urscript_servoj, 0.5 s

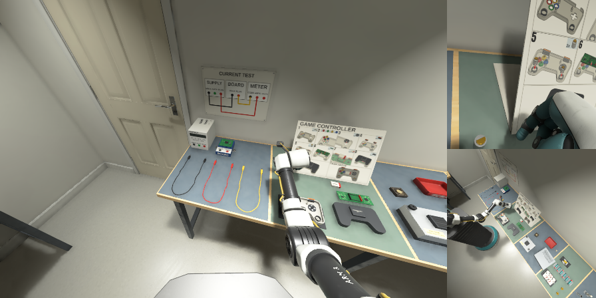R joints 34 9 68 -12 -66 55, 632 -357 79, 21 17 -96, 63 -78 0, 15, tips 15 25 124, 16 68 125, 6 43 74, -10 40 66, -21 39 59. Torso joints 380. Base. Camera 87 -5 691, 75 -1 -66, -1 -100 0
servoj([0.5991, 0.1587, 1.1809, -0.2046, -1.1570, 0.9634])
rq_move(215)
set_thumb([0.015, 0.025, 0.124])
set_index([0.016, 0.068, 0.125])
set_middle([0.006, 0.043, 0.074])
set_ring([-0.010, 0.040, 0.066])
set_little([-0.021, 0.039, 0.059])
set_torso([0.380])
set_base([0.000, 0.000, 0.0000])

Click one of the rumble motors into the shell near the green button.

servoj([0.6215, 0.1132, 0.9897, -0.3114, -0.9320, 1.2769])
rq_move(214)
set_index([0.015, 0.068, 0.125])
set_middle([0.006, 0.044, 0.073])
set_ring([-0.010, 0.040, 0.065])
set_little([-0.022, 0.039, 0.059])
